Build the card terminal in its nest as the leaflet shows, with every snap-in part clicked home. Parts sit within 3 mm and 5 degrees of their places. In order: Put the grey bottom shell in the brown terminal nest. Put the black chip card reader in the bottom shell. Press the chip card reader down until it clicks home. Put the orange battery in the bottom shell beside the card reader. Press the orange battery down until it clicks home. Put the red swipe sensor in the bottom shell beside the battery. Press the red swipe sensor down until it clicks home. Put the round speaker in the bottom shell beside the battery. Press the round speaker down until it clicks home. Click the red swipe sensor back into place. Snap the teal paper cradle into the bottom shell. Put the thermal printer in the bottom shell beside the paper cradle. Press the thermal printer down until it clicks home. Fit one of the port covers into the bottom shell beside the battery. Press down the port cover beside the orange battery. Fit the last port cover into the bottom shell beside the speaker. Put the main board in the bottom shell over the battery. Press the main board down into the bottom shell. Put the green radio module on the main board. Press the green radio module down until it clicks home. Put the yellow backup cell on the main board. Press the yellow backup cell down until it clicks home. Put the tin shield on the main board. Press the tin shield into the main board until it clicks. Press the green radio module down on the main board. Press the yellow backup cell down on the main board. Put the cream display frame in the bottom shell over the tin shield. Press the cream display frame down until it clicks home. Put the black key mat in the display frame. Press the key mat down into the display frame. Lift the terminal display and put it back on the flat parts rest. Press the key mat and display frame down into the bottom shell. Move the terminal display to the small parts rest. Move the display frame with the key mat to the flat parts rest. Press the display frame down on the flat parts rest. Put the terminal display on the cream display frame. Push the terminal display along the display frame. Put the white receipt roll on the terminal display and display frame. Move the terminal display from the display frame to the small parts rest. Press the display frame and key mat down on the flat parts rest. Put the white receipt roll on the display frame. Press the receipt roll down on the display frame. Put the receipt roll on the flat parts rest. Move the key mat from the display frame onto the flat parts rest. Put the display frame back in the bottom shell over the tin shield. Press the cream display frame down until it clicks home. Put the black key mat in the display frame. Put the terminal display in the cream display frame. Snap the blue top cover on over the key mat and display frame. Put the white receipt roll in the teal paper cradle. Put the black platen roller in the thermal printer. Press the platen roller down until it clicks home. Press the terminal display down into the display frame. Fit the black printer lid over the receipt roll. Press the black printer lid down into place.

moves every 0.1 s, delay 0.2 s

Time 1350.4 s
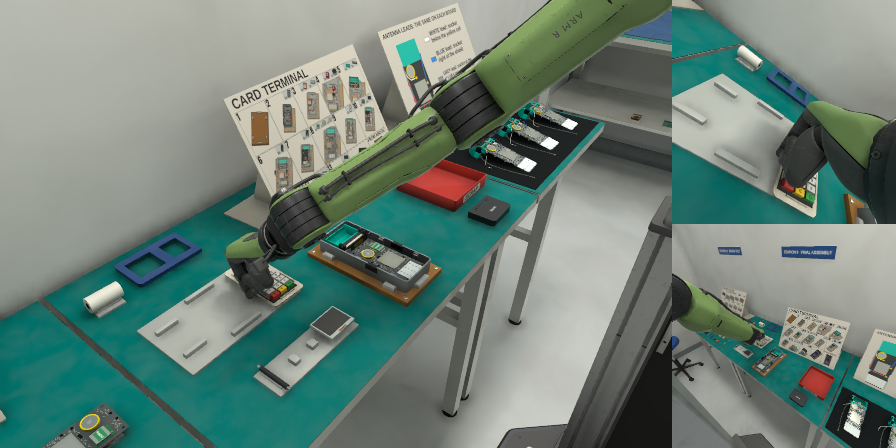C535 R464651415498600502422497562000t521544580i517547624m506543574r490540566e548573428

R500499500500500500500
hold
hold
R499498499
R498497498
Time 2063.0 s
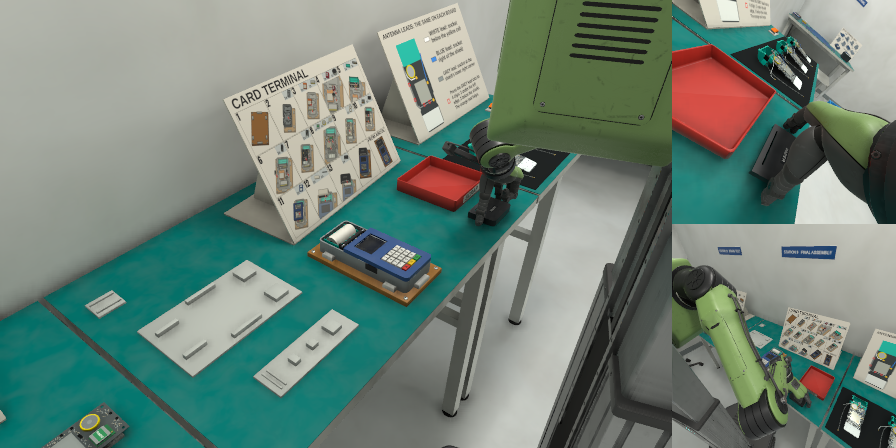C535 R580651484500600500561500579096t515490624i523604625m506605625r490540566e631567456

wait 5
Rt500508501i500495501m500495500
Ri500488501m500488500
Rm500489500
Rt500504500m500495500
Rt500504501i500506500
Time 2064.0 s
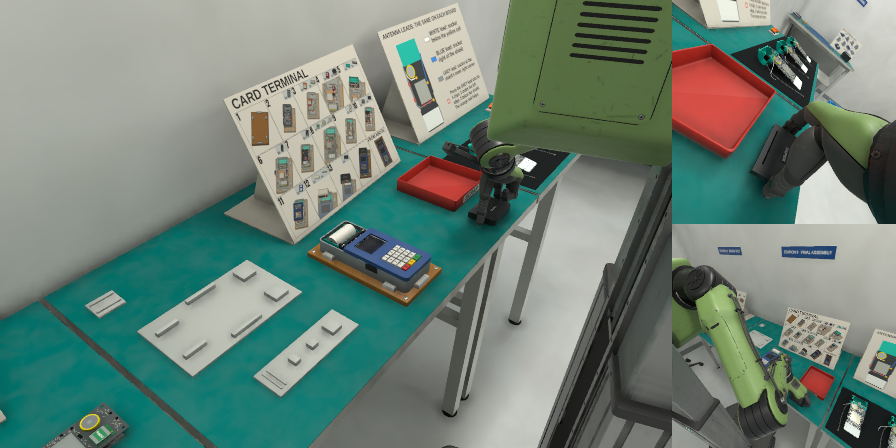C535 R580651484500600500561500579084t515497625i523594627m506596625r490540566e631567456

Rt500511502i500502501m500497500r500500498
Rt500516502i500496501m500493500r500500497
Rt500516501i500493501m500491500r500500497
Rm500490500r500500497
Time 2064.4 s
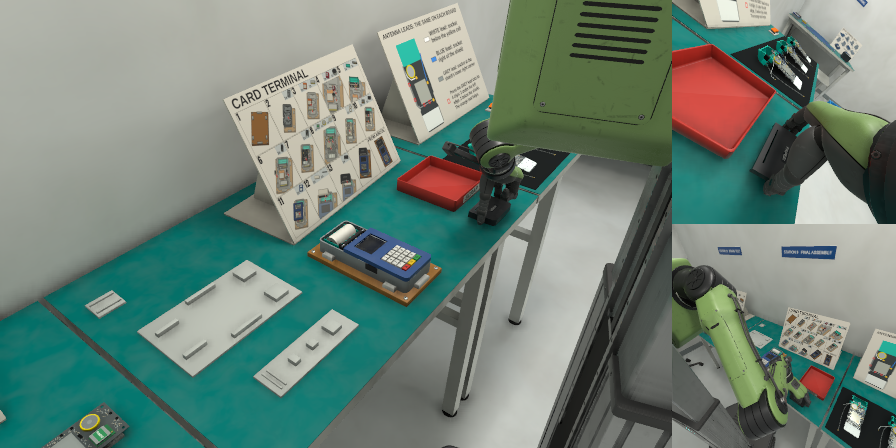C535 R580651484500600500561500579081t515500625i523597627m506595625r490540565e631567456

Rr500500497
Rr500500497
Rr500500497
hold
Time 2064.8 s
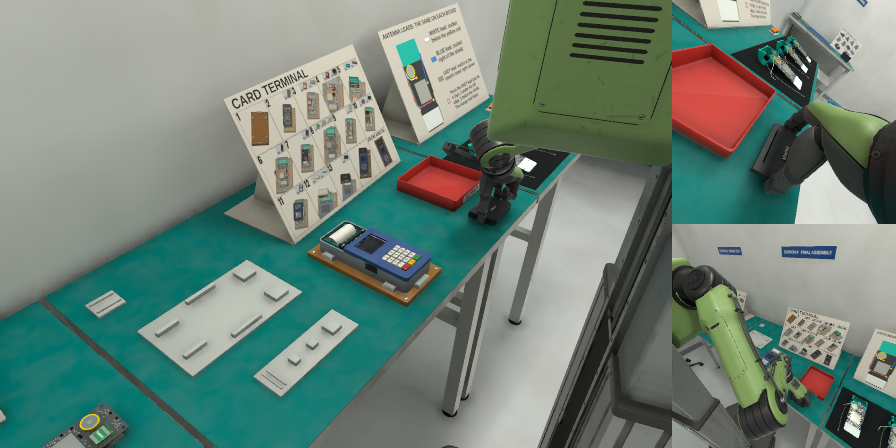C535 R580651484500600500561500579079t515501625i523596627m506595625r490540561e631567456

Rr500501497
hold
hold
Rr500501499
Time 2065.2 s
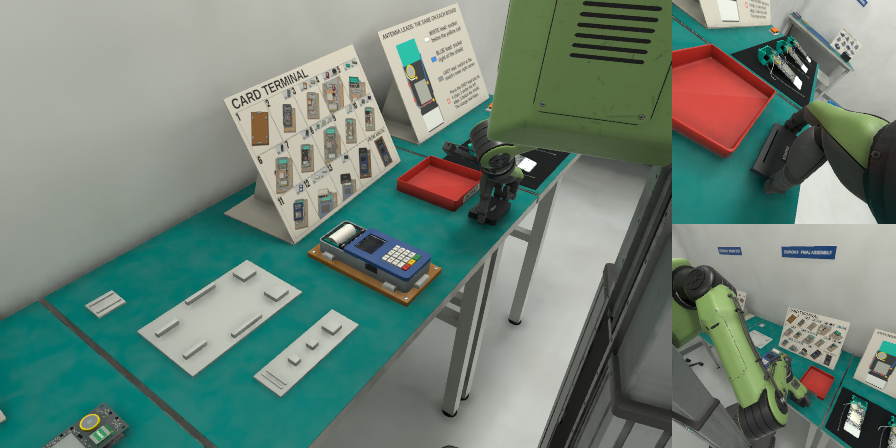C535 R580651484500600500561500579079t515501625i523596627m506595625r490541557e631567456

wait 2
R500495500r500501499e500496500
R500487500e500488500
R500479500e500480501
R500473500e501475502
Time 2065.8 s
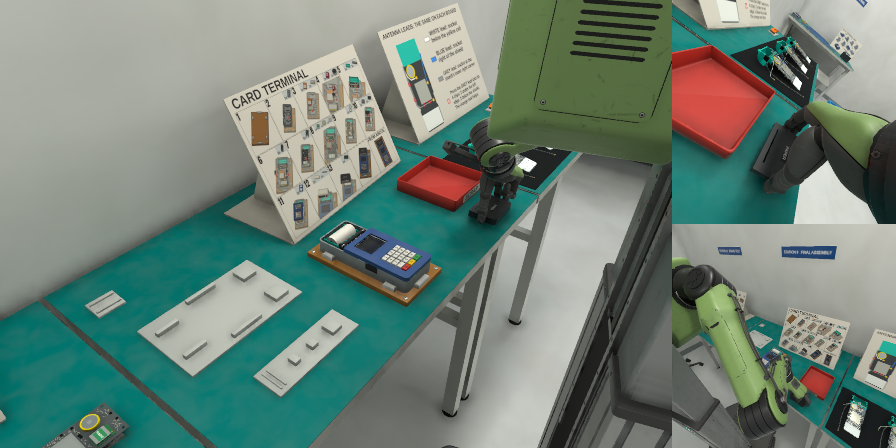C535 R579650484500600500561500579079t515501625i523596627m506595625r490543556e631566456

R500472500e501474502
R500474500500501500500e500475501
R500477500e500477500
R500481500e499480498
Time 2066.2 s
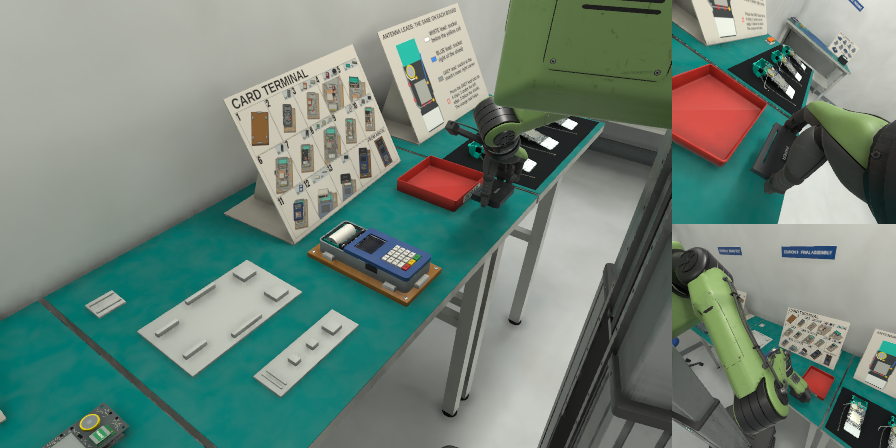C535 R579639484500600501561499579079t515501625i523596627m506595625r490543555e631556457

R500490500
R500497500
hold
hold
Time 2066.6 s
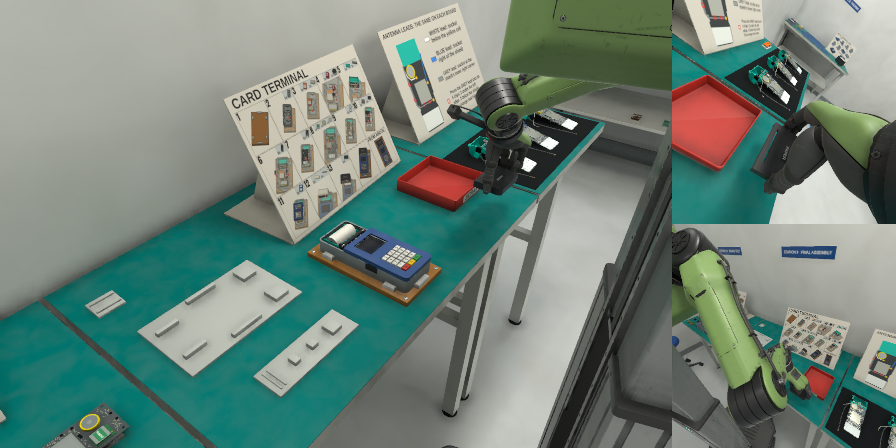C535 R580633484500600501562500579079t515501625i523596627m506595625r490543555e631549456

hold
hold
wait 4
R494497506500496501500
R487495512501493503500
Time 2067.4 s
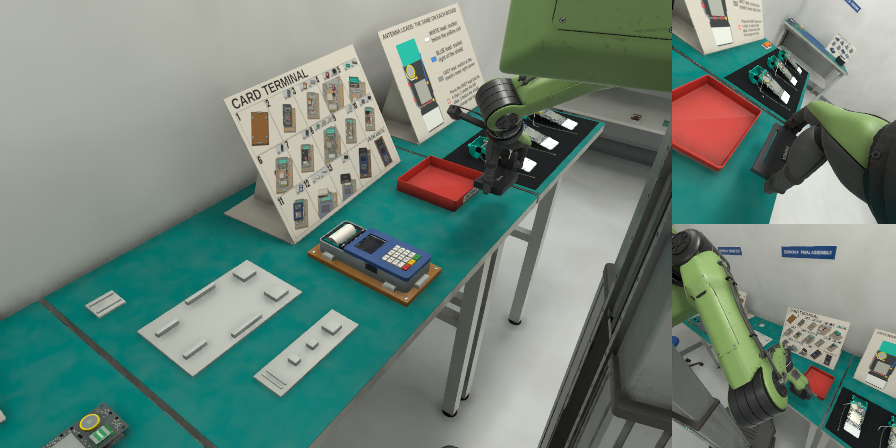C535 R580633484500600501562500579079t515501625i523596627m506595625r490543555e631549457

R478492518501488504500
R473489522502485505500
R468487523502483506500
R467486521502483505500
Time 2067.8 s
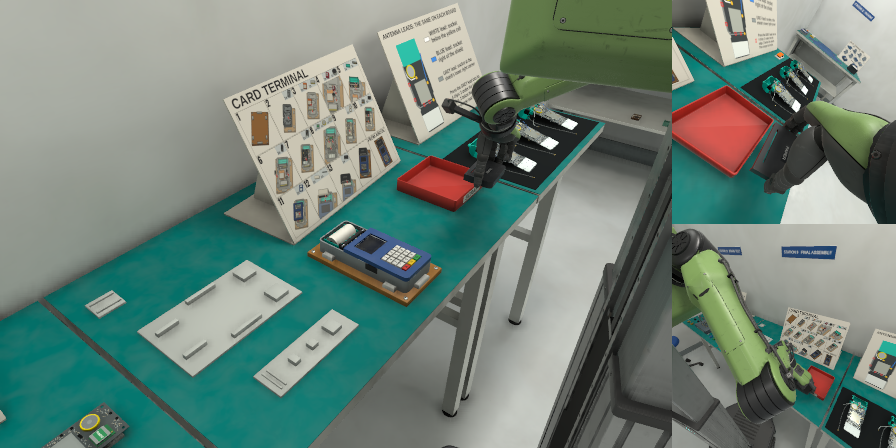C535 R573630489496600502551501586079t515501625i523596627m506595625r490543555e630547461

R468486518502484505500
R469485516502484504500
R470485515502483504500
R469484514502482504500
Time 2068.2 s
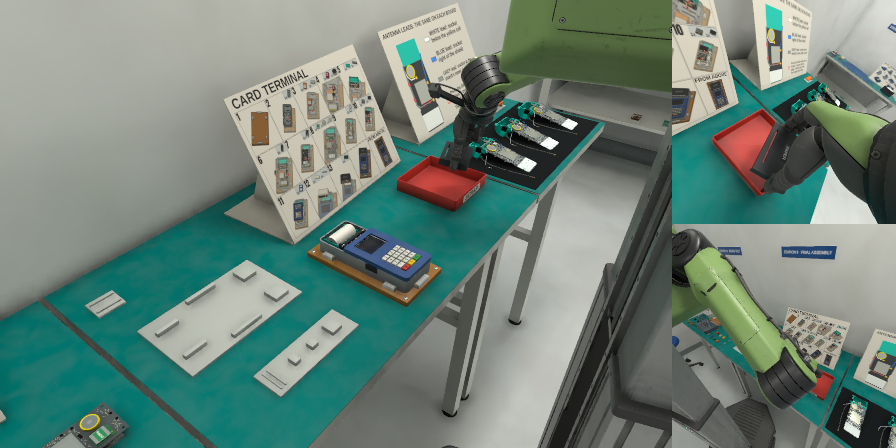C535 R559625496488599503530501595079t515501625i523596627m506595625r490543555e626542470

R469483511502483504500
R469482509502483503500
R470482507502483503500
R470482505502483503500
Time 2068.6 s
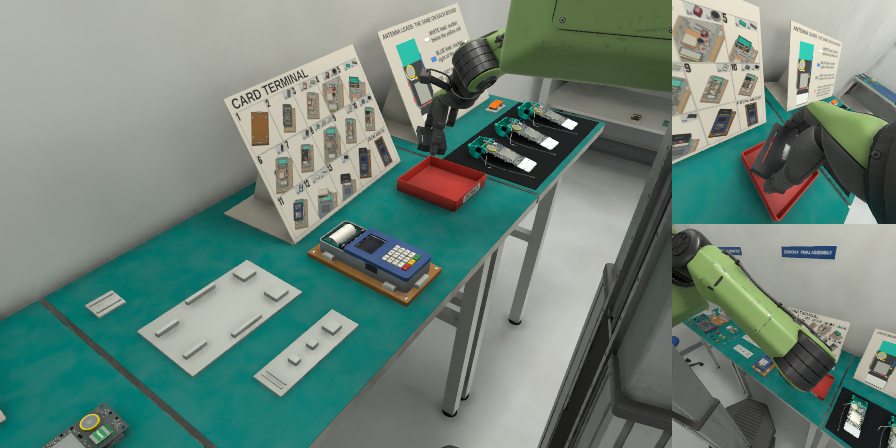C535 R547618501482598502505499600079t515501625i523596627m506595625r490543555e622536479

R471483504502483502500e488485515
R471483504503483502500
R472483503503483502500
R472484500503483502500t499513501
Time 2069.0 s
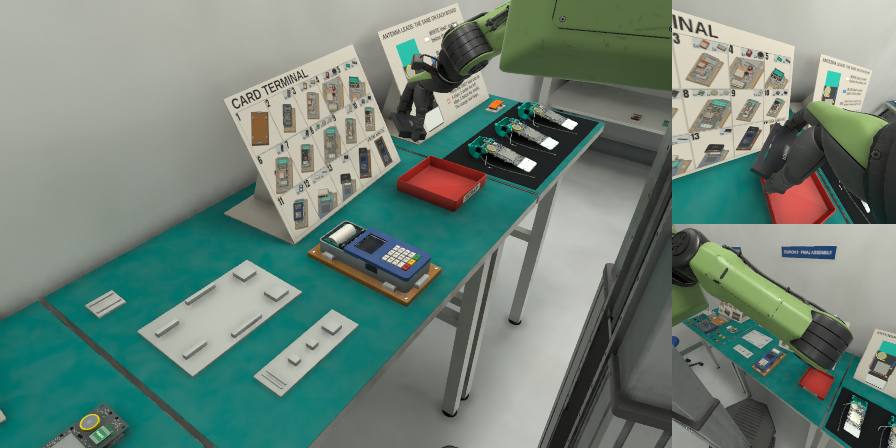C535 R535611502478598500480495598079t515501625i523596627m506595625r490543555e617529486

R473483498503483502500
R473482496503483501500
R474482494503482501500
R475483493503482501500
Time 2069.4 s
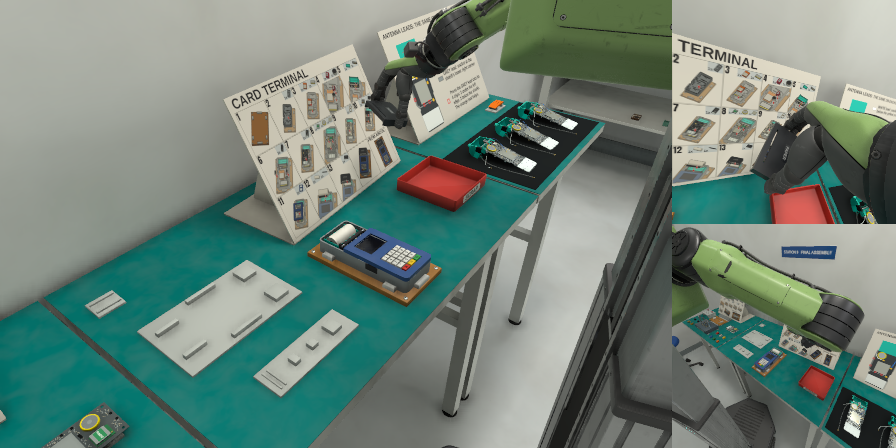C535 R524604501476597499457490590079t515500625i523595627m506595625r490543555e611523491

R476483492503483501500
R477483491503483501500
R479483489503483501500
R481486489503484500500
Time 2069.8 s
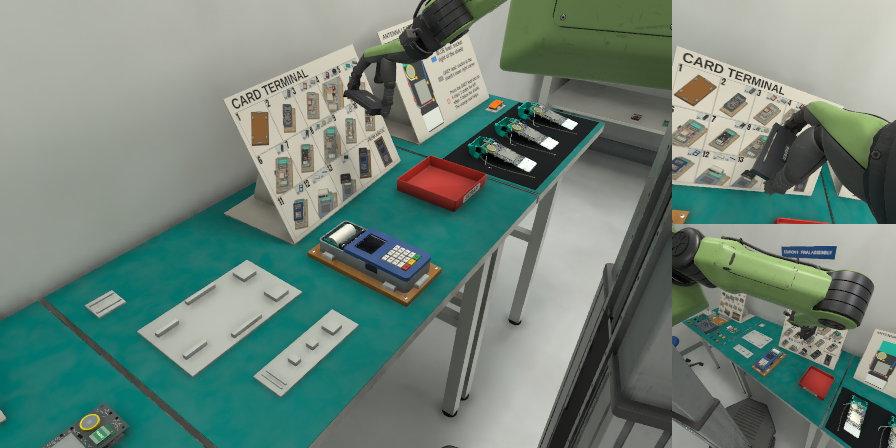C535 R514597498475597497436486576079t515500625i523595627m506595625r490543555e605515497

R488491493502490500500
hold
hold
hold
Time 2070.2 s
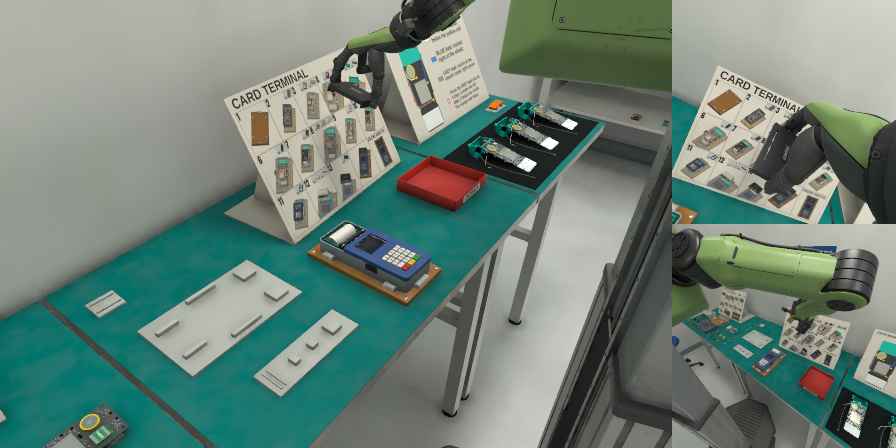C535 R509592494476597496423484562079t515500625i523595627m506595625r490543555e599508500

hold
R493493494501493500500t501514501
R486487489502485500500
R482484486503482500500
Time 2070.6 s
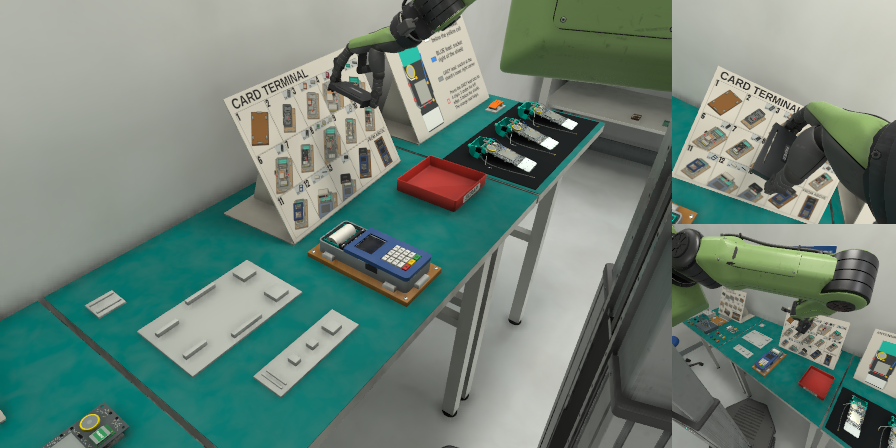C535 R509592494476597496423483562079t515500625i523595627m506595625r490543555e599508500

R484486485503482500500
R486486484503483500500
R487486483503483499500
R489487483504483499500
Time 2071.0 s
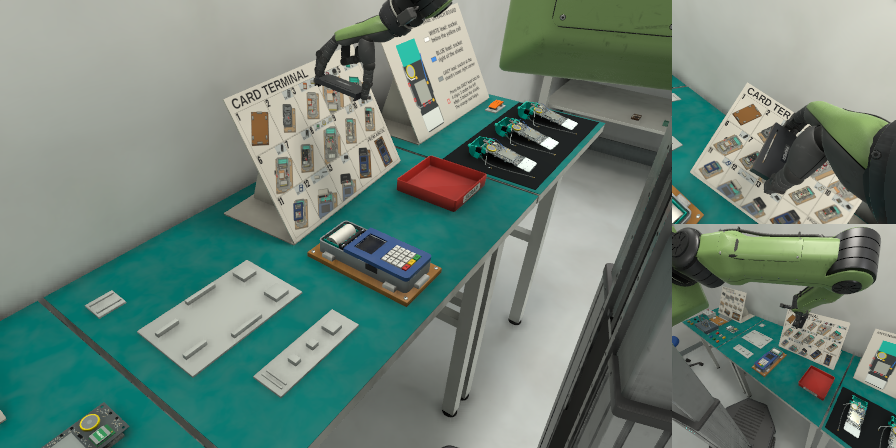C535 R503586488477597494410481540079t515500625i523595627m506594625r490543555e593501502

R490488483504482499500
R491488482503483499500
R493488481503483499500
R494489480503482499500
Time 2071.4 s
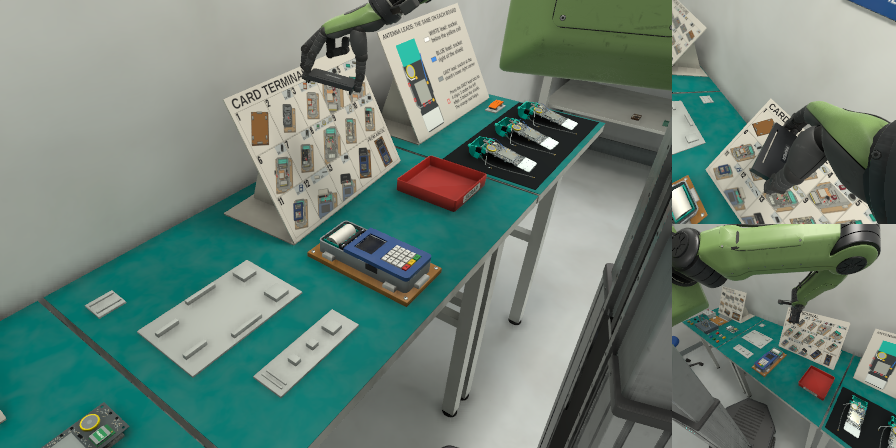C535 R499581481480598494403481515079t515500625i523595627m506594625r490543555e587493503

R495489481503482499500
R497490481503483498500
R498490481503483498500
R499490481502483498500
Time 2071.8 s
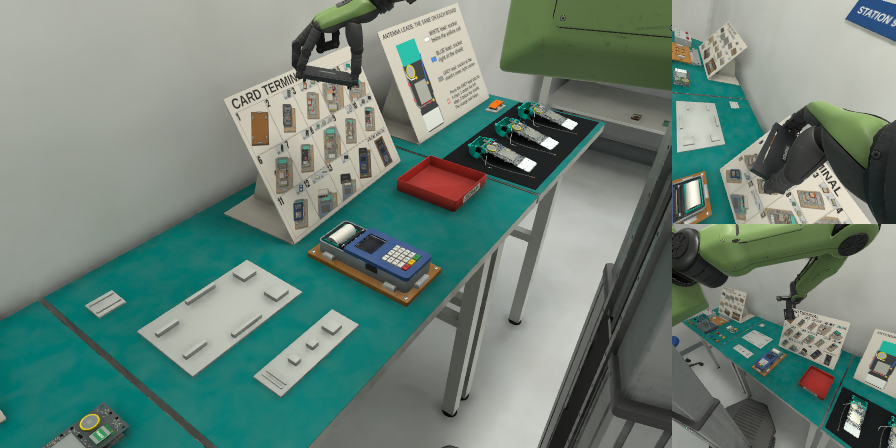C535 R498577474483598494402483490079t515500625i523595627m506594625r490543555e580485503

R500490482502483498500
R501491482503483497500
R502491482503483497500
R503491481502483497500
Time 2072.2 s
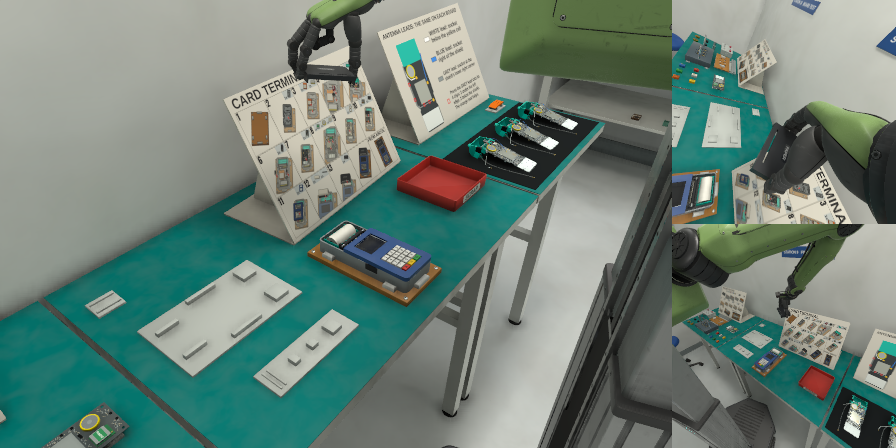C535 R498573466488599495407487465079t515500625i523595627m506594626r490543555e573477502

R505491482502483497500
R506492483502483497500
R507492484502483497500
R508493484502483497500
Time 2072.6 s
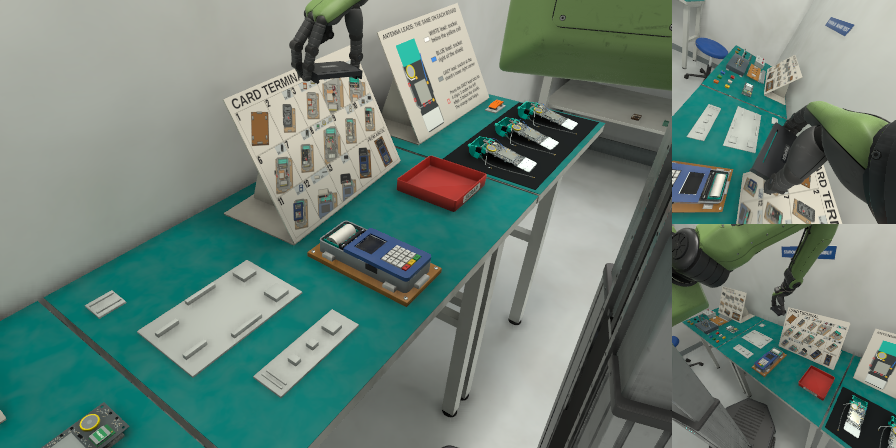C535 R501569460493600496418492443079t515500625i523595627m506594626r490543555e565469499

R509493485502483496500
R509495487502486497500
R507496491501490498500
R504498495500495498500
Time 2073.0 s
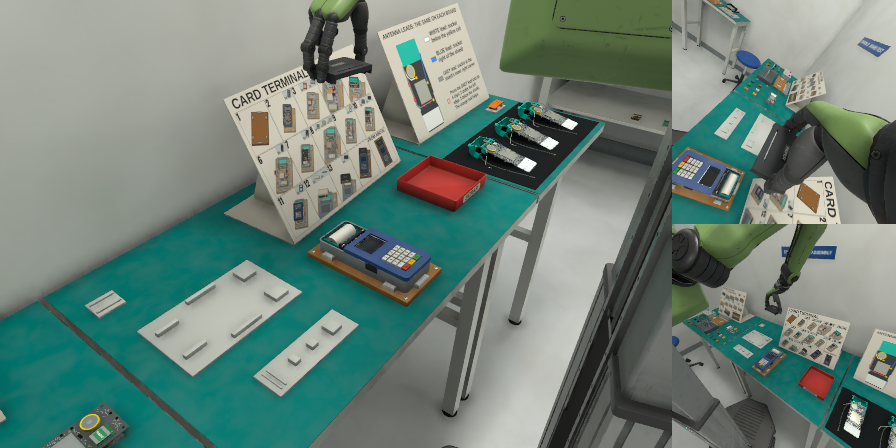C535 R505566454499600499434498425079t515500625i523595627m506594626r490543555e558462495

R502499499
hold
hold
hold
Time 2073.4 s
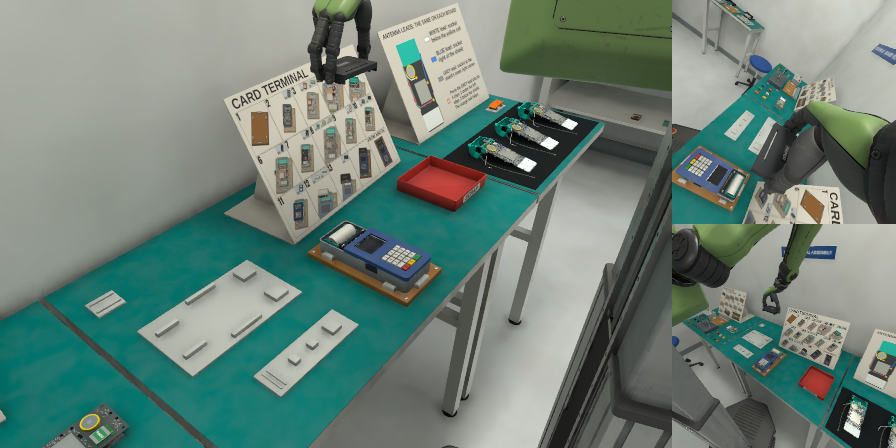C535 R506565453501600499439500421079t515500625i523595627m506594626r490543555e555459493

R500502499
R500507499e500507500
R500512500e500512500
R500516500e500517500
